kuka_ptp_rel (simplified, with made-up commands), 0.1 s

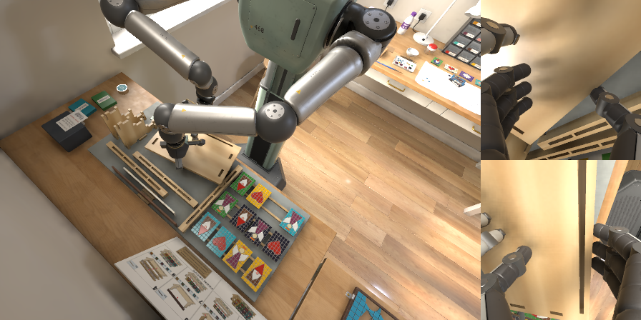R joints 82 29 -118 128 -67 -37 -5, 361 -114 934, 21 4 -98, -96 -19 -22, 70, tips 0 -45 145, 23 43 146, 0 43 147, -23 44 147. L joints 76 -3 -99 64 -72 2 20, 487 -109 935, -15 -15 -98, 72 66 -22, 69, tips 0 44 145, 23 -43 146, 0 -43 147, -23 -43 146. Torso joints 883. Base. Camera 776 296 1742, -45 -23 -86, -60 79 11

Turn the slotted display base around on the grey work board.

R: PTP_REL {A1 -0.20, A2 -1.12, A3 0.29, A4 -0.48, A5 -1.24, A6 0.27, A7 4.11}
R: GRIP(55.0)
L: PTP_REL {A1 1.03, A2 -1.36, A3 -2.11, A4 -1.10, A5 0.94, A6 2.27, A7 -2.09}
L: GRIP(54.7)
